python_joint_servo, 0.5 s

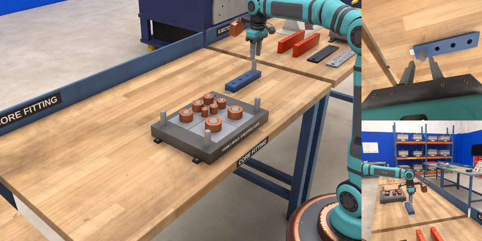R joints 20 6 91 0 83 -19, 684 -223 975, 0 0 -100, 2 100 0, 36. Camera -150 1231 1619, 57 -64 -51, -75 -66 -2
arm.servo_j([0.345, 0.109, 1.587, 0.004, 1.443, -0.330])
arm.gripper.move(0.036)

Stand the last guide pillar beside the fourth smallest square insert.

arm.servo_j([0.342, 0.113, 1.636, 0.003, 1.390, -0.326])
